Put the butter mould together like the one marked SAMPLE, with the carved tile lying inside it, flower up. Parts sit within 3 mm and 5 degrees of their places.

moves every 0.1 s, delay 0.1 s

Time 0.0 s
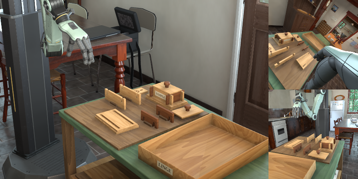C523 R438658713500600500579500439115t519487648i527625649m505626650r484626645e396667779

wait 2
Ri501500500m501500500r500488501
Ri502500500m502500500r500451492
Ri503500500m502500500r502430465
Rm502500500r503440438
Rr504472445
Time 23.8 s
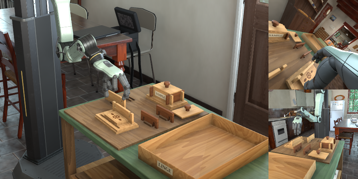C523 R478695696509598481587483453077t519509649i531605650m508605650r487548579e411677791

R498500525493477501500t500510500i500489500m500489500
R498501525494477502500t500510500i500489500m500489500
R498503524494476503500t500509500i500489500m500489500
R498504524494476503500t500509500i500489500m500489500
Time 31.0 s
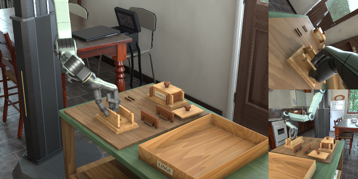C523 R472709678524592468581499558004t520543648i531566650m507566650r486552568e416664757

R499502499503500499500
R500502498503500501500
R501503498503500502500
R501503498502500502500
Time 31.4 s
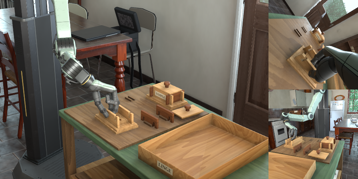C523 R471711678523593473581497559004t520543648i531566650m507566650r486552568e416662755

R501502499501500502500
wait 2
R500501500t502518494i498491496m500490495
R500500500t501506498i499497499m500496498
Rt500499500i500501500m499500500
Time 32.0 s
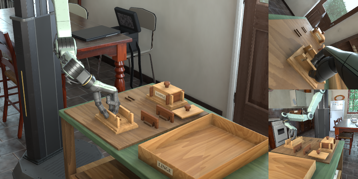C523 R472711677522594474581498559005t519543648i531566650m507566650r486552568e417661754

Rm499501500
Ri500501500m500501500
R500498500t500500499i500501500m500501500
R500492500t500498500i500503500m500503500
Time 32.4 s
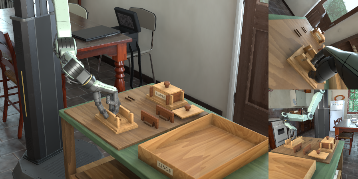C523 R472711677522594474581498558008t519541649i531568650m507568650r486552568e417661754

R501486500t500493500i500508500m500509500r500499503
R504478500t500491500i500510499m501511499r500499506
R510473500t500494500i500507500r500499506
R523474501501499500500t500499500m501503500r500499506
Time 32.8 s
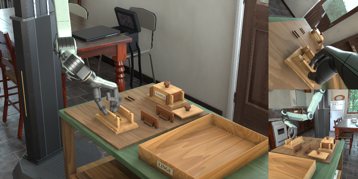C523 R473703677522594473581498558024t519533648i531577650m507577650r486551572e418660753

R537481501r501499505
R547492501501499500500r501498505
R552501501501498500500
R553508501
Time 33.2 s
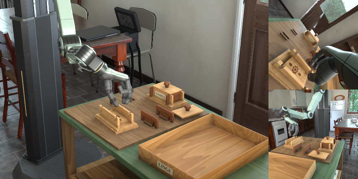C523 R490697678522594475580497560026t519534648i531578650m508579650r487549579e427655748

R551513501501499499500
R541514501
R530512501500499499500
R519509501
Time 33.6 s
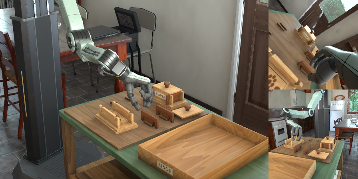C523 R510702678522595477579496561026t519534648i531578650m508579650r487548579e437648744

R511507500
R506505500
R503503500
R501501500
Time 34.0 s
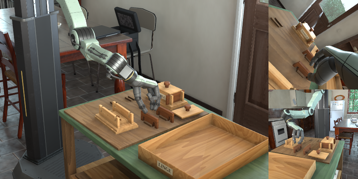C523 R515705678523595477579496562026t519534648i531578650m508579650r487548579e439646744

R500501500
R500501500
hold
hold
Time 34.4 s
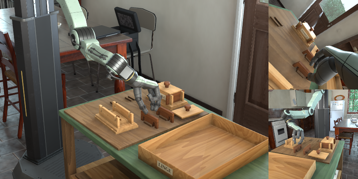C523 R516705678523595477579496562026t519534648i531578650m508579650r487548579e439646744

R500505500t500501500i499498500m500498500
R500510501t500504500i499494500m500494500
R500514501
R500516500t500504501i500494500m500494500
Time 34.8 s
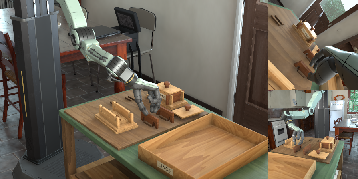C523 R516709679523595477579496562018t519537648i530574650m508574650r487548579e440646743

R500515500t500503501i500494500m500494500
R500511500t500504500i500494500m500494500
R500507500t500506500i500494500m500494500
R500504500t500507500i500494500m500494500
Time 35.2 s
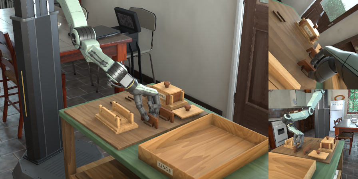C523 R516715679523595477579496562008t519540649i531567651m508567651r487548579e440645743

Rt500505499i500497499m500497499
Rt502514495i498493497m499494496r500500498
Rt503524490i497489494m499490493r500500496
R500501500t503526489i497488494m499488493
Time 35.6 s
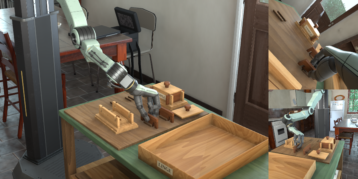C523 R516715679523595477579496562005t519542649i530566650m508566650r487548577e440645743

Rt503526490i498486495m499487494r500500496
R500499500r500500497
R500493500r500500497
R499486499r500501497
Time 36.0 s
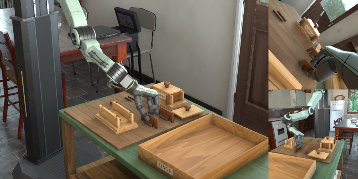C523 R516714679523595477579496562004t519542649i532565650m507566650r487549573e440645743

R496480499500505500500
R493477498500512500500r500501497
R490480498500517500500
R489482497500521499500r500501497
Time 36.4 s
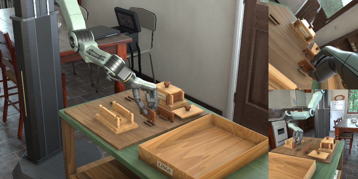C523 R513705677519595474587496548004t519542649i532565650m507566650r487550570e436652749

R487485497500524500500
R486487496500525500500
R486488495499525500500r499501499
R486489495499525500500
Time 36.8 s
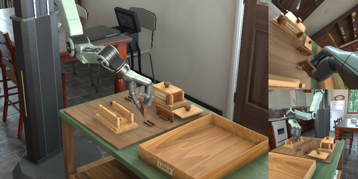C523 R506699675508594468599495512004t519542649i532565650m507566650r487551568e431661759

R487491496500526500500
R487492495500526500500
R486493495499526500500
R486494495499526501500
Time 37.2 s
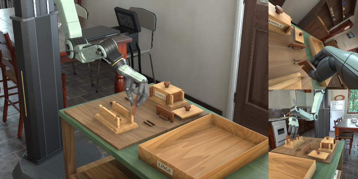C523 R499695673496594467596495472004t519542649i532565650m507566650r486551567e429666766

R486495495500525501500
R486496494500525500500
R487498494499526500500
R487499494499525501500
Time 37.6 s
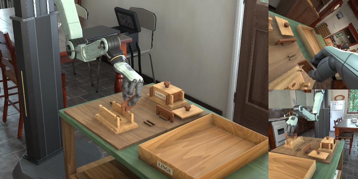C523 R492693671484594471578494437004t519542649i532565650m507566650r486551567e430667770

R489502496500520501500
R492503497500516501500t504526490i496486494
R494505498500511501500
R496505498500506501500
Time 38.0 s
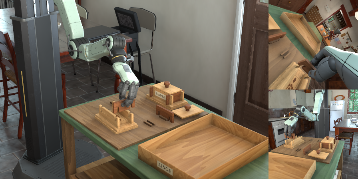C523 R488694669476594477559495420004t519542649i531565650m507566650r486551567e431667770

R498505499500503500500
R500503500500502500500
R500503500
R500501500
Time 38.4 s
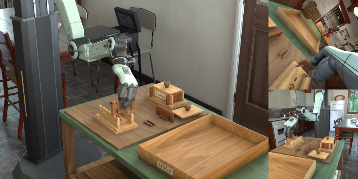C523 R487696669475594478556495418004t519542649i531565650m507566650r486551567e432667770

hold
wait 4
R499501500
R499504500500500499500
R500505500
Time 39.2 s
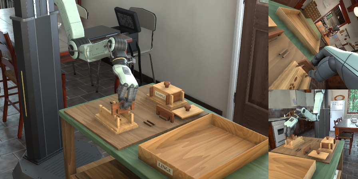C523 R487697669476594478556495418004t519542649i531565650m507566650r486551567e431667771

R500505499501500499500
R500505500
R500505500
R500506500
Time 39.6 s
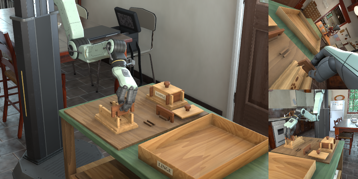C523 R487699669477595479556495418004t519542649i531565650m507566650r486551567e431667771

R500506500
R500506501
R500505501
R500505500
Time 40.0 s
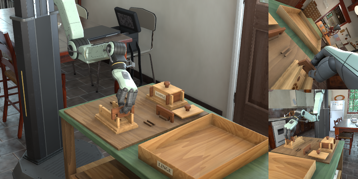C523 R487702669477595479556495418004t519542649i531565650m507566650r486551567e430668771

R500505500
R500506500
R500506500
R500505500
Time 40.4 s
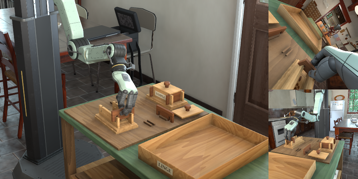C523 R487704669477595479556495418004t519542649i531565650m507566650r486551567e430668772

R500505500499499500500
R500505500
R500505501499500499500
R500505500
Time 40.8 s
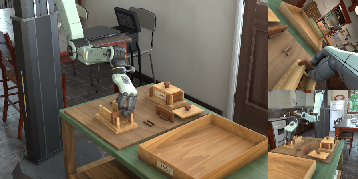C523 R487707669477595478557494418004t519542649i531565650m507566650r486551567e429668773

R500506500
R500505500
R500505500
R500505500500500501500
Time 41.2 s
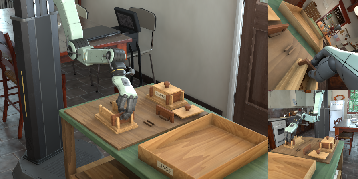C523 R487709669478595477557494418004t519542649i531565650m507566650r486551567e429669773

R500505500501500501500
R500504500
hold
hold
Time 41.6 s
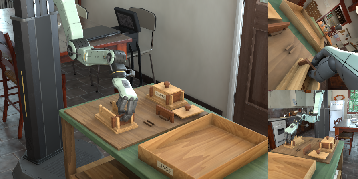C523 R487711669477595478557495418004t519542649i531565650m507566650r486551567e429668773

hold
Rt503518494i498489496m500492496
R500501500t501505499i499497499m500497499
Rt500499500i500501500m500501500
R500500500
Ri500501500m500501500
R500498500t500500499i500501500m500501500
